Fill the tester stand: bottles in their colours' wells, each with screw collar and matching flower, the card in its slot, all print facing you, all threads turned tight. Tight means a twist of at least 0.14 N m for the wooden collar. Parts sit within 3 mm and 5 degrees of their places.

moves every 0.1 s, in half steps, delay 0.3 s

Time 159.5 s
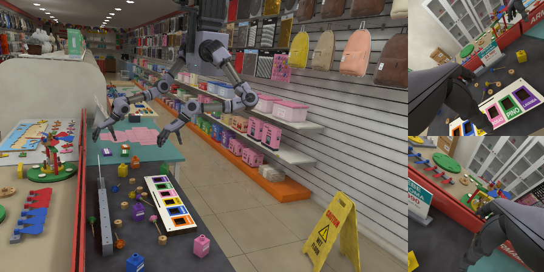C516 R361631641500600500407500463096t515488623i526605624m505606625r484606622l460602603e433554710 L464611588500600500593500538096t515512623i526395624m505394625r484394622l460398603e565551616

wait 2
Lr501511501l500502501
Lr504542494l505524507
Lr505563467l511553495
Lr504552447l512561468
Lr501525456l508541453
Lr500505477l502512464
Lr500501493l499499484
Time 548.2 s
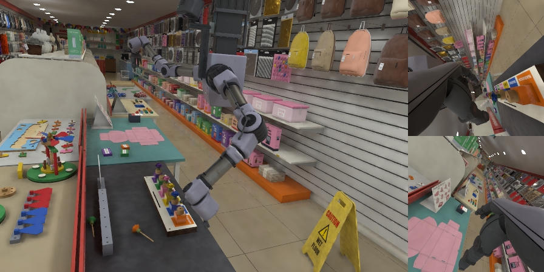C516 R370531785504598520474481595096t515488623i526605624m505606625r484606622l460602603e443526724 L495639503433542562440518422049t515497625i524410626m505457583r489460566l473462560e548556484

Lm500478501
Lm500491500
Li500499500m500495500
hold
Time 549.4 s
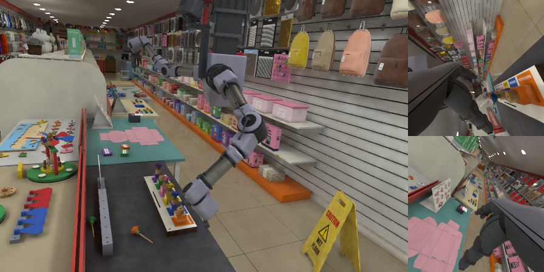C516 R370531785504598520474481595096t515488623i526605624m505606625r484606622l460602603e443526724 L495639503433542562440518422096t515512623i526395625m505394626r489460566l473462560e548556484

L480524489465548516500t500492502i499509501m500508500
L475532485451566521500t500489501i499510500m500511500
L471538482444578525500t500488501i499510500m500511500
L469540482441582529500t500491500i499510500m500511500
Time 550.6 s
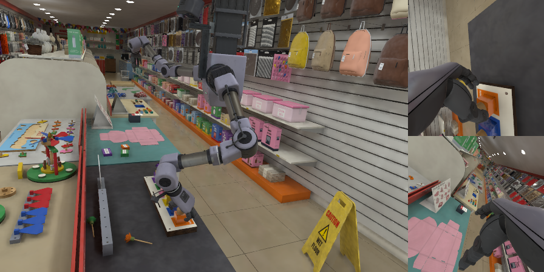C516 R370531785504598520474481595096t515488623i526605624m505606625r484606622l460602603e443526724 L487656497485579559412462529059t515491625i524418625m505418626r489460566l473462560e545574494

Lt500499500i500500499m500500499r500500501l500501500 B501500499
Li500499500m500499500r500500501l500500501 B509499491
Lt500501500m500498500l500500501 B524497476
B539495461
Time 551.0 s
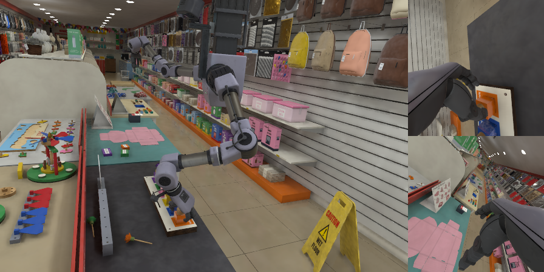C516 R370531785504598520474481595096t515488623i526605624m505606625r484606622l460602603e443526724 L487656497486580558412463530052t515487625i523420626m505421626r489460565l473462559e545576495

B547494454
B545494456
B536495465
B521497479
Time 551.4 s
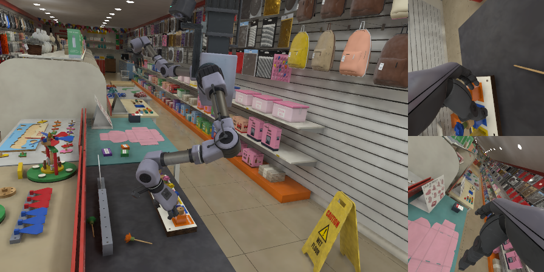C516 R372531797506598520482481597096t515488623i526605624m505606625r484606622l460602603e441526730 L465656500490580559415463537054t515488625i524419626m505419625r489460566l473463560e528575494

L504500499
hold
hold
hold
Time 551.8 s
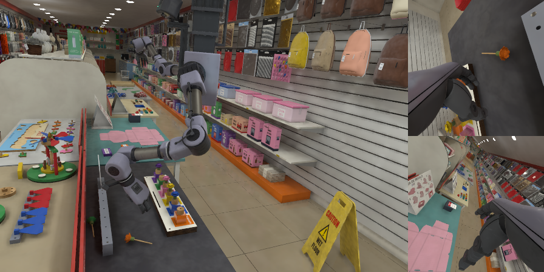C516 R376530811507598519491481598096t515488623i526605624m505606625r484606622l460602603e438526738 L440656507496580559419463545054t515488625i524419626m505419625r489460566l473463560e499576496

hold
hold
L483500502493506502500
L460502502483516504500
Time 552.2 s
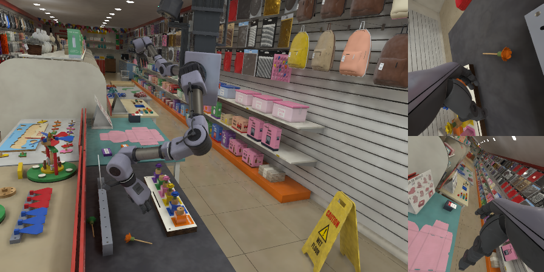C516 R376531810507598519490481598096t515488623i526605624m505606625r484606622l460602603e438526738 L442656507496580559418463544054t515488625i524419626m505419625r489460566l473463560e500575495

L431504505469528507500
L407506508461536509500
L396504511456538510500
L396504513452538509500
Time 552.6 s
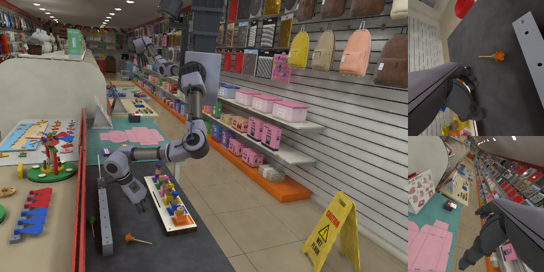C516 R376531810507598519490481598096t515488623i526605624m505606625r484606622l460602603e438526738 L437657506498585552423465554054t515488625i524419626m505419625r489460566l473463560e498581500

L398506511450540510500
L402512512452540511500
L423516510463532507500
L453518507478520505500
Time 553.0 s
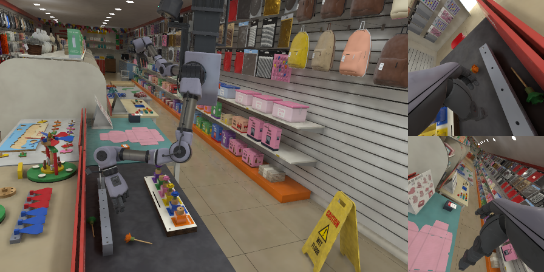C516 R376531810507598520490481598096t515488623i526605624m505606625r484606622l460602603e438526738 L415658507503597523444482581054t515488625i524419626m505419625r489460566l473463560e482601528

L479516501489508503500
L494510499
hold
L500502500
